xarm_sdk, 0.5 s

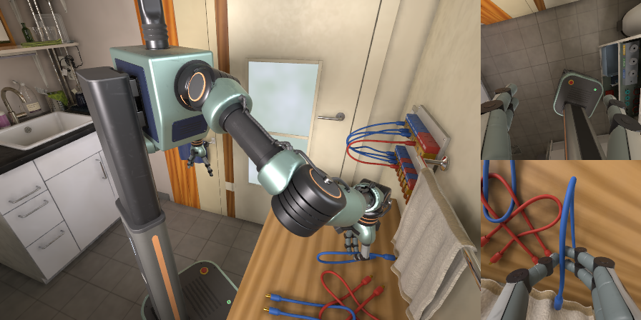R 343 -551 882, 3 -2 -100, 57 82 0, 2, tips 0 -9 145, 12 10 146, -12 10 147. L 273 254 838, 0 0 -100, 25 -97 0, 126, tips 0 75 145, 12 -74 147, -12 -74 147. Base. Camera -244 -714 1523, 55 67 -51, 77 -64 -2
right.set_servo_cartesian([342.7, -551.1, 882.2, 179.9, 1.9, 145.0])
right.set_gripper_position(10)
right.move_thumb(0.0, -8.7, 145.2)
right.move_index(11.5, 9.7, 146.3)
right.move_middle(-11.5, 10.2, 146.9)
left.set_servo_cartesian([273.1, 254.2, 837.7, -179.9, -0.2, 14.4])
left.set_gripper_position(850)
left.move_thumb(0.0, 75.1, 145.4)
left.move_index(11.5, -74.1, 146.5)
left.move_middle(-11.5, -74.1, 146.5)
base.move(0.0, 0.0, 0.0)

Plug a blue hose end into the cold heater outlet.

right.set_servo_cartesian([340.9, -561.2, 834.9, 179.9, 1.8, 135.7])
right.set_gripper_position(0)
right.move_thumb(0.0, -7.7, 145.0)
right.move_index(11.5, 8.3, 145.7)
right.move_middle(-11.5, 8.5, 146.4)
left.set_servo_cartesian([273.1, 254.2, 837.5, -179.9, -0.2, 14.4])
base.move(0.3, 0.0, 0.0)
